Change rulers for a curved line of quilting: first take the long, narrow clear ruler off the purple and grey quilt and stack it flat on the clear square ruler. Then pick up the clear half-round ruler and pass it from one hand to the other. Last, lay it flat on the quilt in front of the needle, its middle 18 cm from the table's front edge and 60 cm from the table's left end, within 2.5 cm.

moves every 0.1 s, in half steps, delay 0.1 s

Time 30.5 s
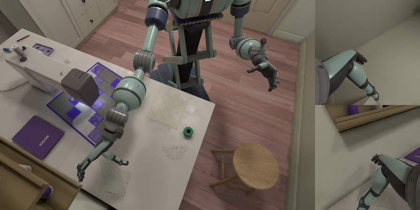C562 R456657260524566429406500467096t515464606i521630607m504630608r488630605e485638384 L619642359431487429428501570096t515512623i521394624m504394625r487393622e641692481

R542510535513484511500
R554514539517480515500
R562518542519478515500
R565518544521476515500
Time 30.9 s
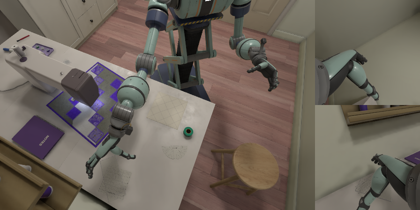C562 R464660266526574438410496457096t515463606i521630607m504630608r488630605e487646387 L619642359431487429428501570096t515512623i521394624m504394625r487393622e641692481

R565518546521474517500
R565518546521474517500
R567522544521476515500
R567520544521476515500
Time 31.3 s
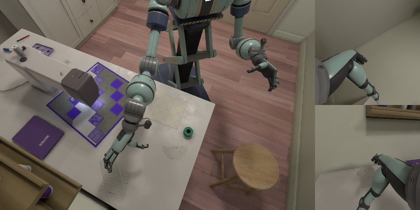C562 R478665275526586455419493441096t515463606i521630607m504630608r488630605e490654390 L619642359431487429428501570096t515512623i521394624m504394625r487393622e641692481

R565520544523476517500
R565520544523476517500
R565520544521476515500
R567522546521474515500
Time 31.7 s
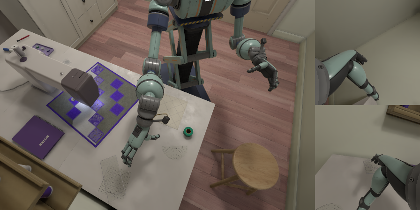C562 R492670285520594474432494427096t515463606i521630607m504630608r488630605e493658393 L619642359431487429428501570096t515512623i521394624m504394625r487393622e641692481

R567520544521474517500e520498495
R567522544523476517500e522494493
R565522544523476517500
R567522544521476515500
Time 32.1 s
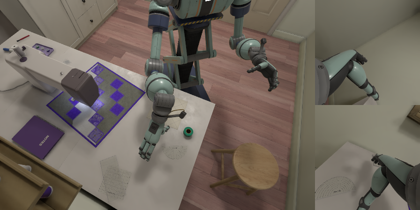C562 R506675294512599492447499415096t515463606i521630607m504630608r488630605e496661394 L619642359431487429428501570096t515512623i521394624m504394625r487393622e641692481

R569522546521476515500
R567522546521476515500
R564520542521478515500
R558518538519480515500
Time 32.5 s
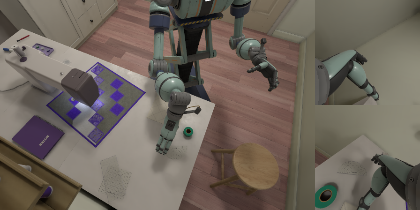C562 R520680304500600508462507408096t515463606i521630607m504630608r488630605e502663395 L619642359431487429428501570096t515512623i521394624m504394625r487393622e641692481

R544512531513484511500
R529508522510490507500
R513504513506494502500
R506500506
